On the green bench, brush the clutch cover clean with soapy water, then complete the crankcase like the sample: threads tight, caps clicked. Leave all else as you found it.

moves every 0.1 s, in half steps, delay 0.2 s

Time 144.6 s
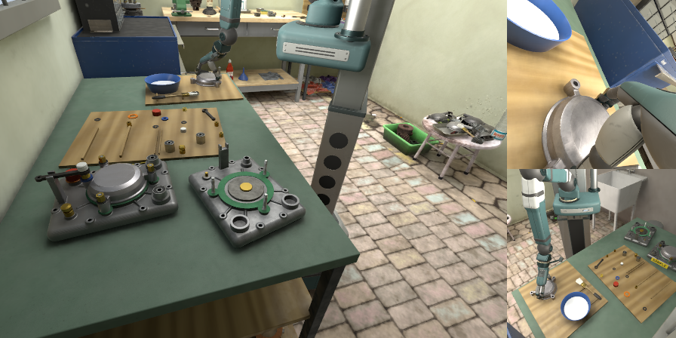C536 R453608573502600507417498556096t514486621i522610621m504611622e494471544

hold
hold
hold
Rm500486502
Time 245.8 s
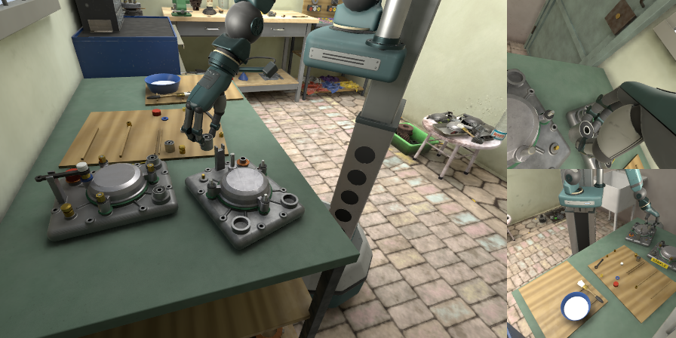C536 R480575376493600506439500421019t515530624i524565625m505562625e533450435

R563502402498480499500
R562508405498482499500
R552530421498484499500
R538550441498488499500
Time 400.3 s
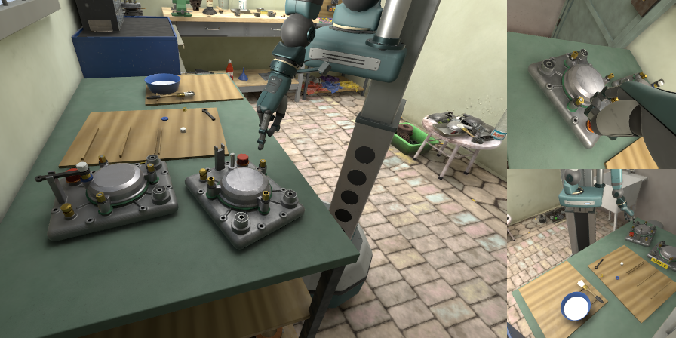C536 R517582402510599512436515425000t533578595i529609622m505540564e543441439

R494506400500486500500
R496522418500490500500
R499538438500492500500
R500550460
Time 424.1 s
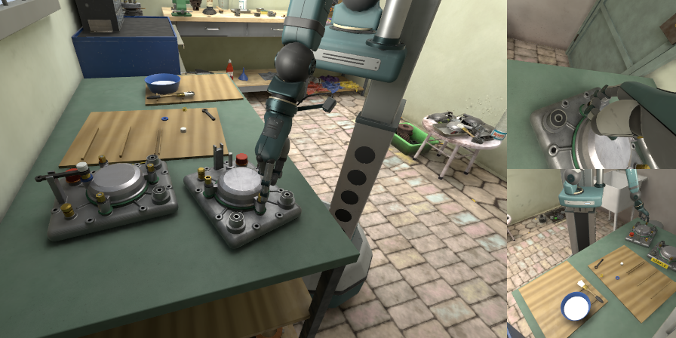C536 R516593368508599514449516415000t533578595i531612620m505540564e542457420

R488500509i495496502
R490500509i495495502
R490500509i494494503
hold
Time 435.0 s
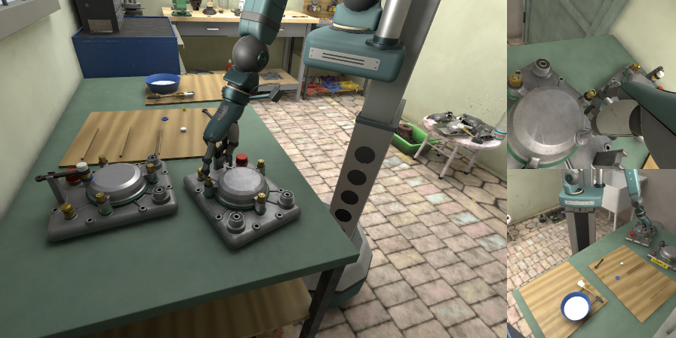C536 R491593381520598503421518442000t533578595i526617618m505540564e530458429

R507500475i505493503
R501502473i507492503
R497502473i509493503
R495502477i510496502
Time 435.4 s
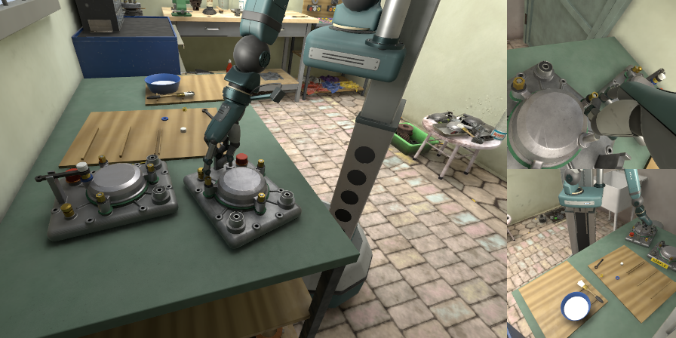C536 R492592379520598502421517441000t533578595i520612620m505540564e530458428

R493502483502496501500i511499500
R495502492502498501500i511500500
R498504499500500500500i510502499
R504502508500500500500i510501499
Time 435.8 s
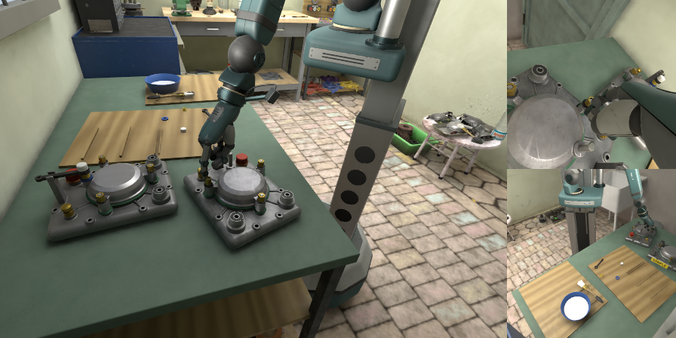C536 R488592377520598502421517441000t533578595i523604624m505540564e529460428

R510500514500500500500i508501499
R514500520i506500499
R515500523500500500500i504498500
R513500517i502495501
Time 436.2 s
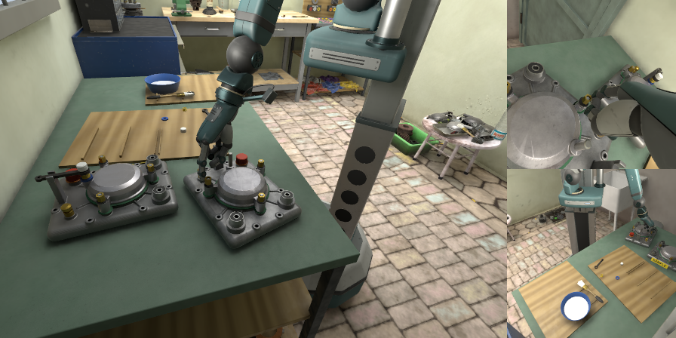C536 R488593379520598502420517442000t533578595i533611621m505540564e528460429

R509498505i501496502
Ri497498501
Ri494501500
Ri494502500
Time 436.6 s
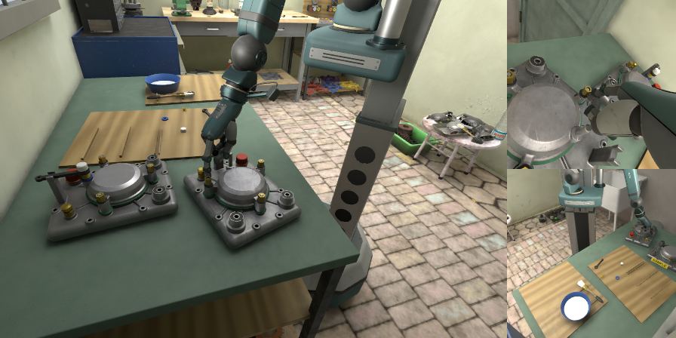C536 R490593383519598502420517443000t533578595i536608621m505540564e529458430

Ri496502500
R501500498
Ri499500500
hold
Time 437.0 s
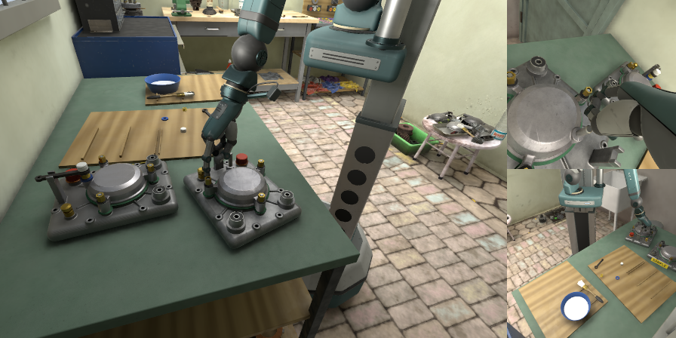C536 R490593382519598502420517443000t533578595i530610621m505540564e529458430

R502500501
hold
hold
R509500493500498500500
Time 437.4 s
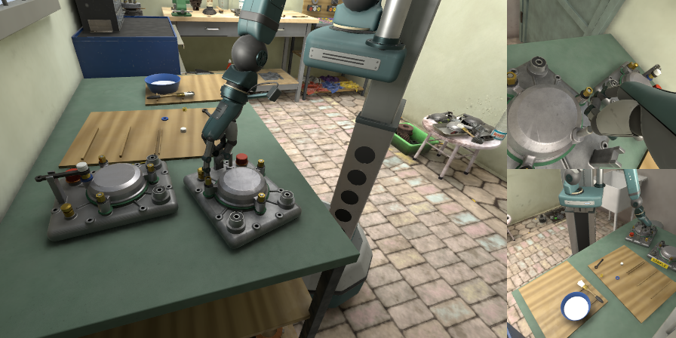C536 R490593382520598502420517442000t533578595i529610621m505540564e529458430

R517500487500496500500
R519500483500494500500
R514498484
R507498479500496500500
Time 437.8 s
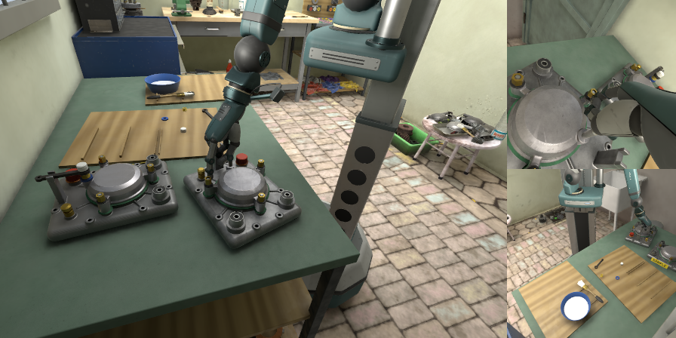C536 R492593381520598502421517441000t533578595i527609622m505540564e530458429

R500498477500496500500i502503499
R490500480
R485500482500500500500
R480500491500502500500i500506498
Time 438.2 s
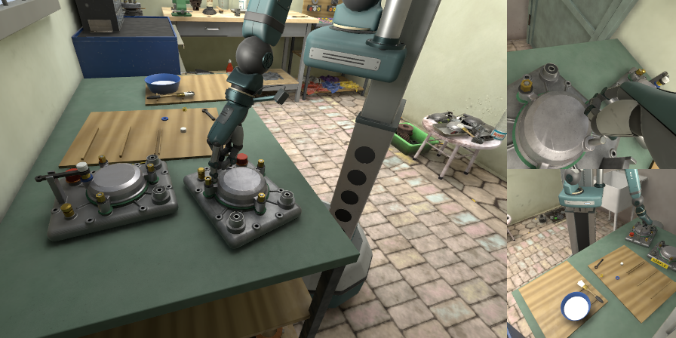C536 R493593377520598503423518439000t533578595i528605623m505540564e531459427

R478500501500504500500i499506498
R483500511500504500500i499504498
R488500515500504500500
R494500517500504500500
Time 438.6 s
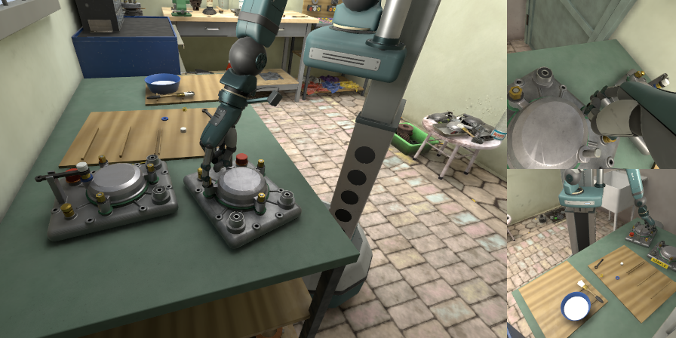C536 R490593376520598503422518440000t533578595i530613621m505540564e530460427

R501500520i499498501
R508500520
R514500516i500496502
R518500509500498500500i501495502
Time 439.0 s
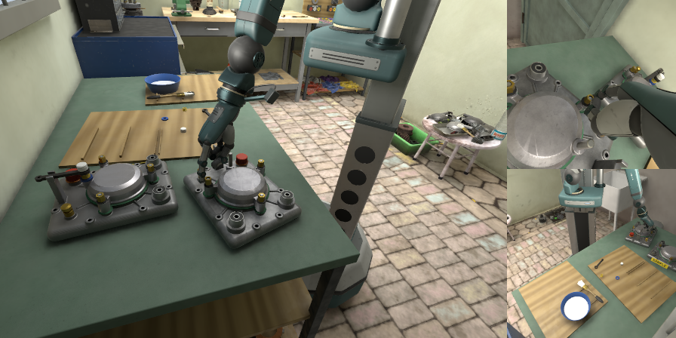C536 R489593379520598503421518442000t533578595i529614620m505540564e529460428

R521500501
R518498492500496500500i502496501
R516498485500494500500i503496501
R511500476
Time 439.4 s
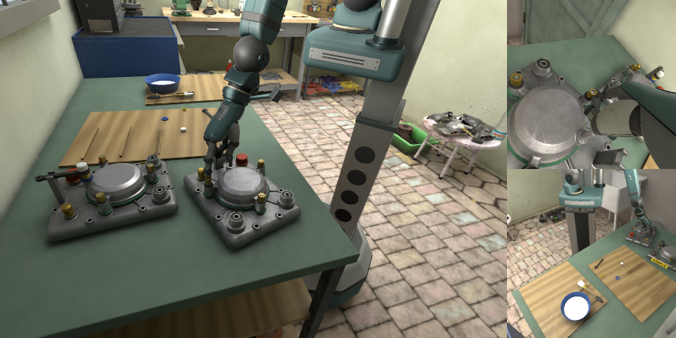C536 R492593381520598502421518441000t533578595i527611621m505540564e530458429

R503500474500496500500i503500500
R493500478
R486498484i501503499
R483500494500502500500i500504499
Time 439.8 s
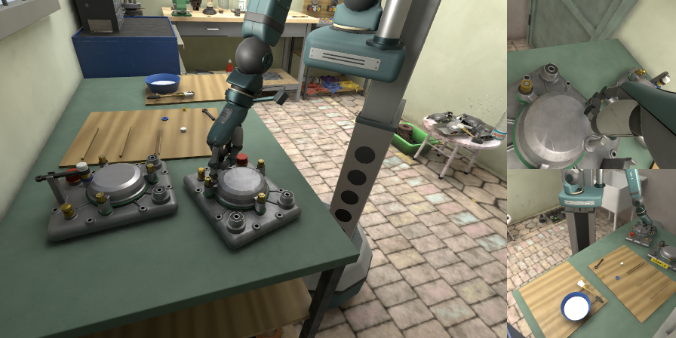C536 R493593377520598503423518439000t533578595i530605623m505540564e531459427

R481500500i499504499
R482500508500504500500
R486500516500504500500i498502499
R495500519500504500500i498500500
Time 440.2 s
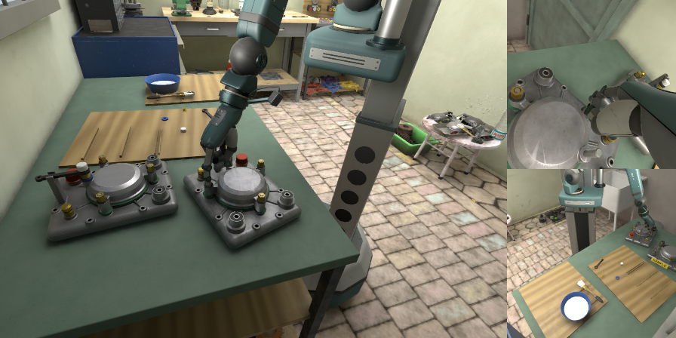C536 R490593375520598503422518440000t533578595i531610621m505540564e530460427

R503500522i497499500
R510500520500502500500i498497501
R514500516i499496502
R518500509500498500500i500496502
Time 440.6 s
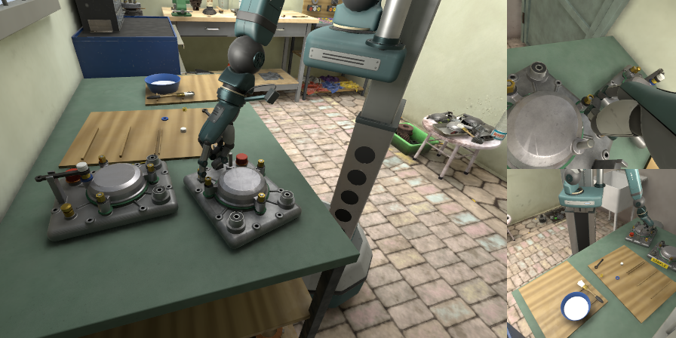C536 R489593379520598503421518442000t533578595i528613620m505540564e529460428

R519498500i501497501
R518498492500496500500
R514500484500496500500
R508500477500496500500i503500500
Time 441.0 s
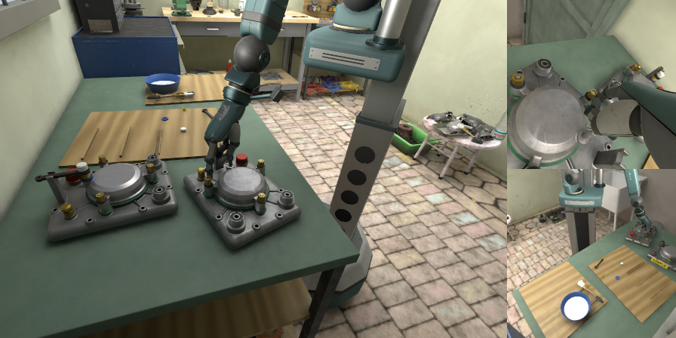C536 R492593381520598503421518441000t533578595i526609622m505540564e530458429

R500500477500496500500
R492498480i502503499
R486498484
R482500491500502500500i501505498
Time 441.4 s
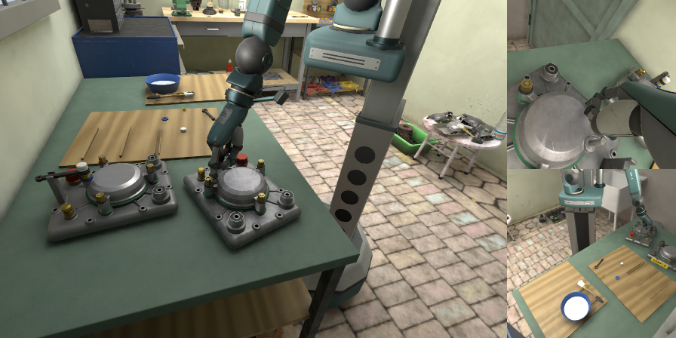C536 R493593377520598503423518439000t533578595i529605623m505540564e531459427

R478500501500504500500i500506498
R482500508500504500500i499504499
R486500516500504500500
R493500519500504500500i498500500
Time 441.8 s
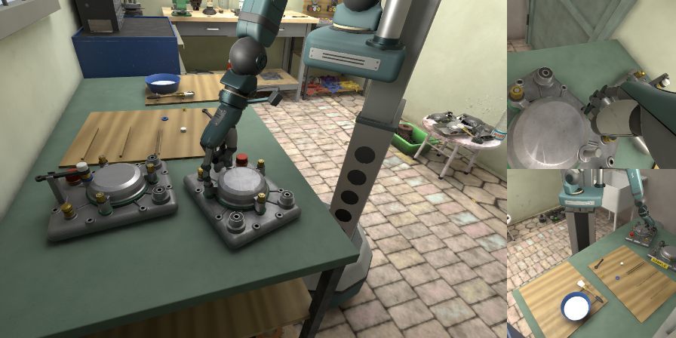C536 R490593375520598503422518440000t533578595i531611621m505540564e530460427

R501500520
R510500520
R514500516i499497501
R518500509
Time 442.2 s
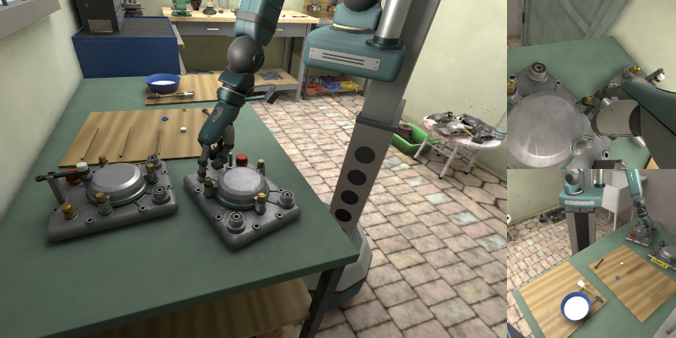C536 R489593379520598503421518442000t533578595i529614620m505540564e529460428

R521498501500498500500i501496502
R518498492500496500500i501497501
R514500484500494500500i502498501
R508500477
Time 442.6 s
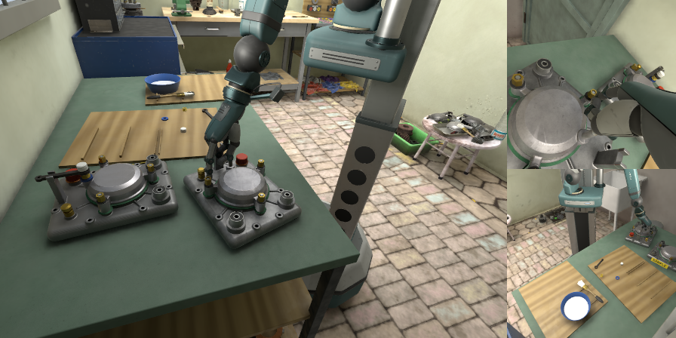C536 R492593381520598503421518441000t533578595i526610621m505540564e530458429

R502500477500496500500i503501500
R492500480i503503499
R485500484
R482498491500502500500
